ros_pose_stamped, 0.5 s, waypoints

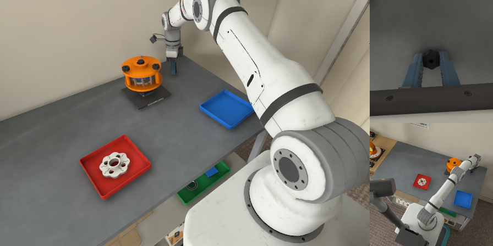R 761 -201 20, 0 0 -100, 75 -67 0, 23. Base. Camera 44 282 541, 55 -43 -72, -61 -80 0
pose: {position: {x: 0.7606, y: -0.2008, z: 0.0199}, orientation: {x: -0.913, y: -0.409, z: 0.001, w: 0.001}}
gripper: {position: 0.0234}
base: {forward: 0.0000, left: 0.0000, turn_left: 0.000}

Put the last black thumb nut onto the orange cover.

pose: {position: {x: 0.7608, y: -0.1901, z: 0.1297}, orientation: {x: -0.732, y: -0.681, z: 0.000, w: 0.000}}
gripper: {position: 0.0154}
base: {forward: 0.0001, left: 0.0000, turn_left: 0.000}
